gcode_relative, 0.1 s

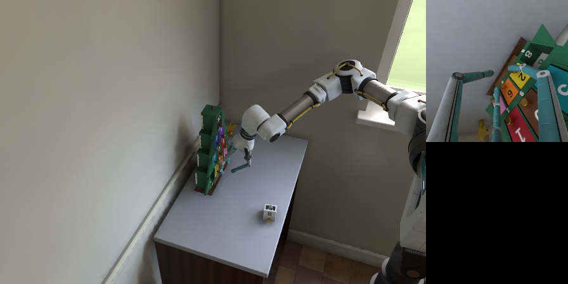R 657 -258 836, 32 1 -95, 95 0 32, 48, tips 0 -15 199, 33 18 200, -32 19 200. Base. Camera 294 797 1912, 29 -71 -64, -93 -37 -1

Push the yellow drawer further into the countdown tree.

G91 G1 X-8.7 Y0.9 Z2.9 A0.1 B0.1 C0.6 S49.7
M100 (index) -0.9 1.2 -0.9
